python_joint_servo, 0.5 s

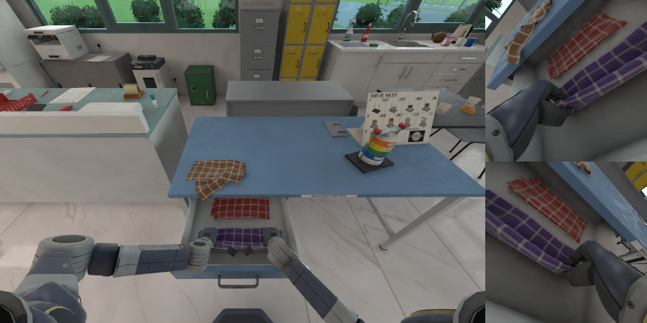R joints -84 -14 47 89 -15 -52 47, 406 -102 700, -2 1 -100, 100 0 -2, 0, tips 11 43 124, 19 55 126, 3 56 126, -12 51 122, -28 54 109. L joints 45 51 -133 90 -1 -56 99, 406 120 699, -2 0 -100, -100 0 2, 0, tips 17 -48 121, 22 -61 127, 4 -56 125, -13 -55 122, -28 -57 109. Torso joints 613. Base. Head 0 44. Camera 115 0 1478, 72 0 -70, 0 -100 0
right.servo_j([-1.465, -0.252, 0.820, 1.555, -0.261, -0.902, 0.821])
right.gripper.move(0.000)
right.move_thumb(0.011, 0.043, 0.124)
right.move_index(0.019, 0.055, 0.126)
right.move_middle(0.003, 0.056, 0.126)
right.move_ring(-0.012, 0.051, 0.122)
right.move_little(-0.028, 0.054, 0.109)
left.servo_j([0.789, 0.891, -2.318, 1.570, -0.014, -0.979, 1.728])
left.gripper.move(0.000)
left.move_thumb(0.017, -0.048, 0.121)
left.move_index(0.022, -0.061, 0.127)
left.move_middle(0.004, -0.056, 0.125)
left.move_ring(-0.013, -0.055, 0.122)
left.move_little(-0.028, -0.057, 0.109)
torso.move(0.613)
base.move(0.000, 0.000, 0.000)
head.move(0.001, 0.769)

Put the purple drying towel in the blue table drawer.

right.servo_j([-1.480, -0.252, 0.842, 1.568, -0.209, -0.949, 0.782])
right.gripper.move(0.020)
right.move_thumb(0.015, 0.029, 0.124)
right.move_index(0.021, 0.064, 0.125)
right.move_middle(0.004, 0.064, 0.125)
right.move_ring(-0.012, 0.065, 0.122)
right.move_little(-0.028, 0.065, 0.109)
left.servo_j([0.783, 0.905, -2.311, 1.582, 0.052, -0.980, 1.696])
left.gripper.move(0.021)
left.move_thumb(0.014, -0.028, 0.125)
left.move_index(0.021, -0.065, 0.125)
left.move_middle(0.004, -0.065, 0.125)
left.move_ring(-0.013, -0.066, 0.122)
left.move_little(-0.028, -0.068, 0.109)
